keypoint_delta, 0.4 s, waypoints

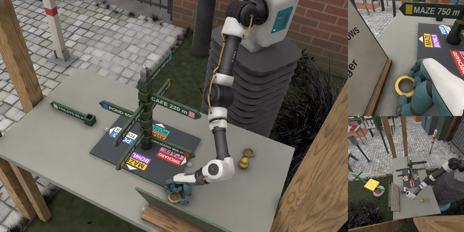R 53 1194 662, -33 83 -45, -81 0 59, 27, tips 16 18 107, 17 77 107, 6 44 69, -10 40 60, -21 40 55. Base. Camera 1187, 3 73 68, 100 -4 0

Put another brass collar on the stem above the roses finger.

R510420491488500506512500490t501509498i502490498m500500497r500501498l500501498 B500500500
